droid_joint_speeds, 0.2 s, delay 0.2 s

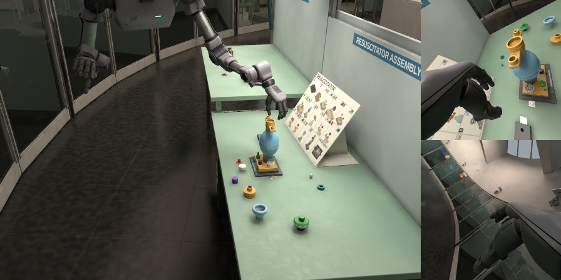R joints -20 14 135 -23 -36 16, 449 -343 472, 69 -31 -66, 71 12 69, 96, tips 15 -12 123, 26 105 124, 5 106 125, -16 106 122, -40 102 103. L joints 3 25 87 12 -55 20, 496 471 208, 0 1 -100, -95 -31 0, 50, tips 15 -14 124, 23 -79 125, 5 -79 125, -11 -40 66, -27 -38 59. Torso joints 645. Base. Camera 1895 -446 916, -82 34 -45, 39 92 -2

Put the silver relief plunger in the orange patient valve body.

[0.01, -0.01, 0.00, 0.01, 0.00, -0.02, 0.00, 0.000, 0.000, 0.000, 0.000, 0.000, 0.000, 0.000, 0.000, 0.000, 0.000, 0.000, 0.000, 0.000, 0.000, 0.000, 0.11, 0.06, -0.64, 0.88, 0.46, -1.29, 0.48, 0.000, 0.000, 0.000, 0.000, 0.000, 0.000, 0.000, 0.000, 0.000, 0.000, 0.000, 0.000, 0.000, 0.000, 0.000, 0.000, 0.000, 0.000, 0.00]
